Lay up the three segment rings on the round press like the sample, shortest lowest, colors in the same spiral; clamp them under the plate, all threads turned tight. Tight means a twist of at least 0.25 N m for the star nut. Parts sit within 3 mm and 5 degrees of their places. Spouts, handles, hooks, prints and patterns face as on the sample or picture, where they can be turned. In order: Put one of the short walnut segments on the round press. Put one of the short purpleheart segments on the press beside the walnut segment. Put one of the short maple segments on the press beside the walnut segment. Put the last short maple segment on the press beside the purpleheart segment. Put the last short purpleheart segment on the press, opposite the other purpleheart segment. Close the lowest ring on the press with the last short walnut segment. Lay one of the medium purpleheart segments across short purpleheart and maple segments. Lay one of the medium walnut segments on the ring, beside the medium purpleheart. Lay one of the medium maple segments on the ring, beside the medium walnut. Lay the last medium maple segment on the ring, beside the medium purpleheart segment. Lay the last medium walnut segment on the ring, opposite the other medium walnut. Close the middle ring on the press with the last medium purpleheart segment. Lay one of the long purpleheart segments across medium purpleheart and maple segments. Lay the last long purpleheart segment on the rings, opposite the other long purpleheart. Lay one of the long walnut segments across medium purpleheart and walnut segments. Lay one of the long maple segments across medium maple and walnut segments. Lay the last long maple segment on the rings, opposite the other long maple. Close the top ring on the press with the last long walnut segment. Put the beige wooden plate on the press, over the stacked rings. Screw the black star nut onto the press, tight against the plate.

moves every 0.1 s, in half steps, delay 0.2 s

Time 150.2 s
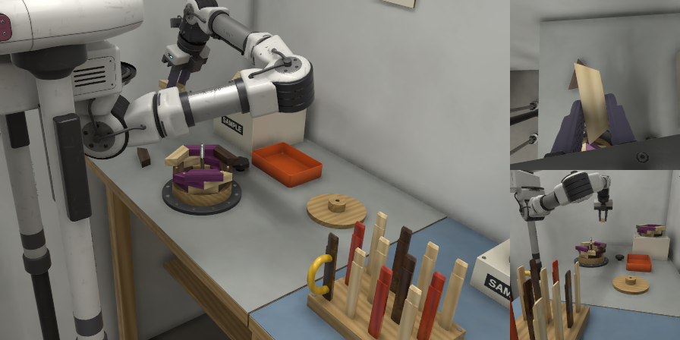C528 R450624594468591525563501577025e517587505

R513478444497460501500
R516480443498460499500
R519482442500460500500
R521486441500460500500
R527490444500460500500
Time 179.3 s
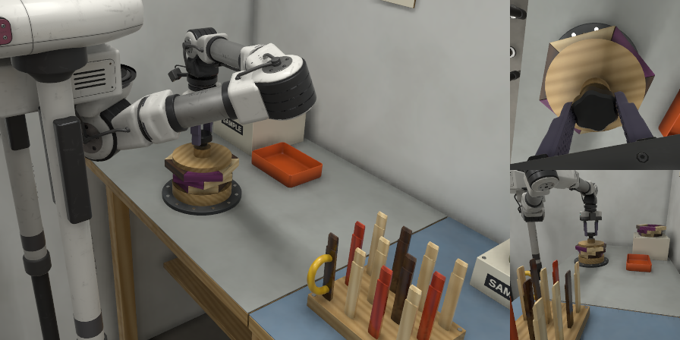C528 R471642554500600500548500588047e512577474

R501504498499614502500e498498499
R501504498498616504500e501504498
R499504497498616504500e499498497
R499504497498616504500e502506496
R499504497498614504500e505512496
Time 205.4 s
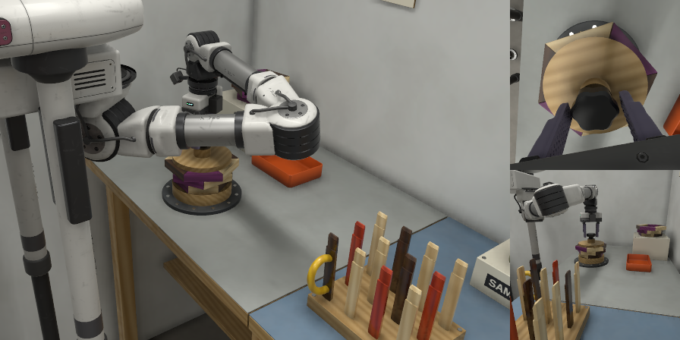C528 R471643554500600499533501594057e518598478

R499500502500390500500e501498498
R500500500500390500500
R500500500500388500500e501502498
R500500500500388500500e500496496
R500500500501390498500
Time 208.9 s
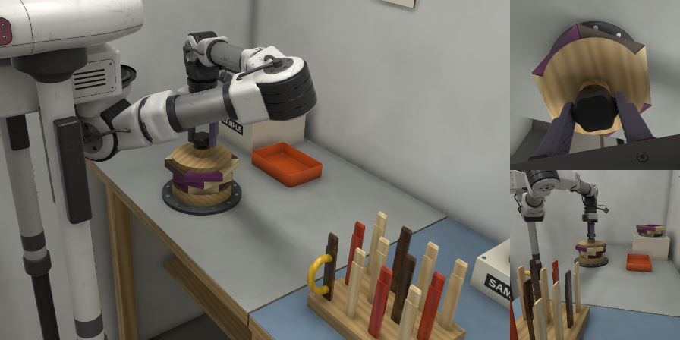C528 R471644554500600499587500450046e513578475

R502500501502612501500e502508496
R502500501502610501500e498500495
R502500501502610501500e502508496
R502500501502610501500e497494494
R502500501502608501500
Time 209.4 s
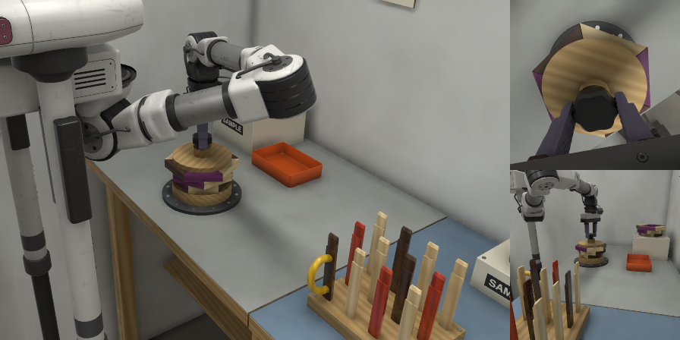C528 R471644554499600500504500400046e512577474

R502500501500578500500
R500500500500478500500
hold
hold
hold
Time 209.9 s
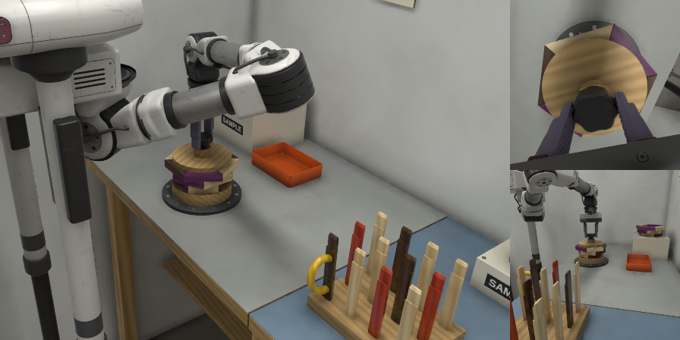C528 R471644554499600500464500407047e511575473

hold
R500500500500496500519
hold
hold
hold
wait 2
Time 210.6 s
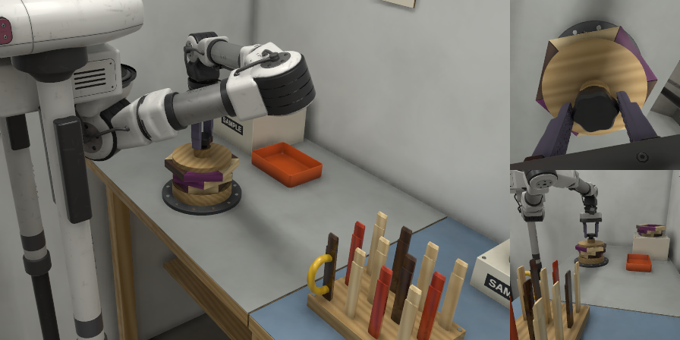C528 R471644554499600500465500406059e512576473

R500494500
R500468500
R496440498500500500514e497492494
R487420491e504510497
R476414481e500504496
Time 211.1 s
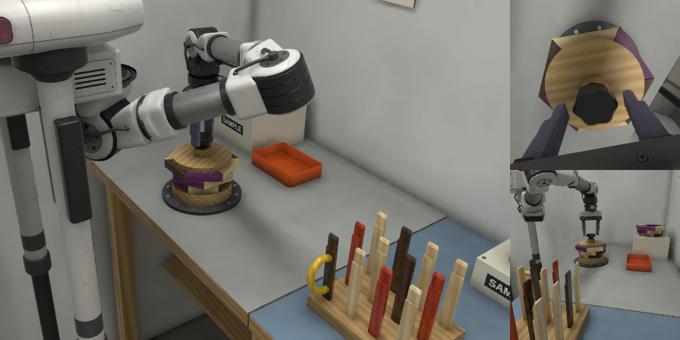C528 R471639554499600500466500406065e511575473

R466422471e489484490
R462440469e486474488
R475468478e492486494
hold
R500500500
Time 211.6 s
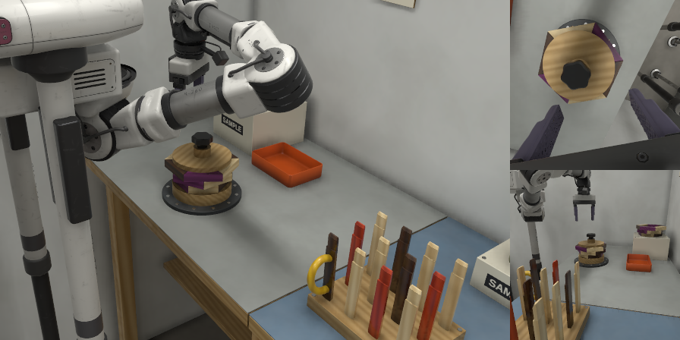C528 R463620548499600500466500406079e510573471

hold
hold
hold
hold
hold
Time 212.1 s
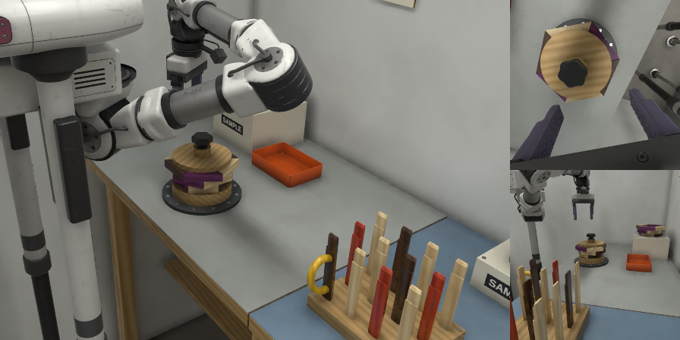C528 R463620548499600500467500406079e509572471

hold
hold
hold
hold
hold
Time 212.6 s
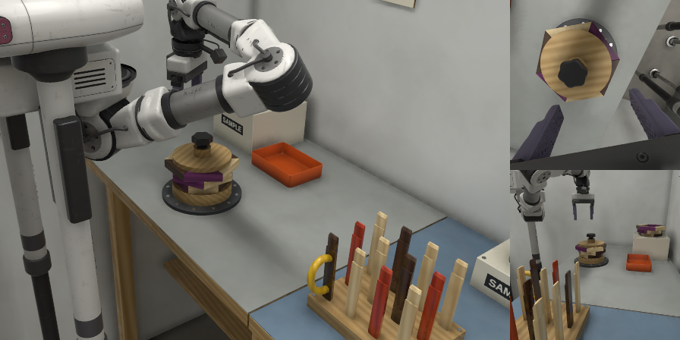C528 R463620548499600500467500406079e509572471

done
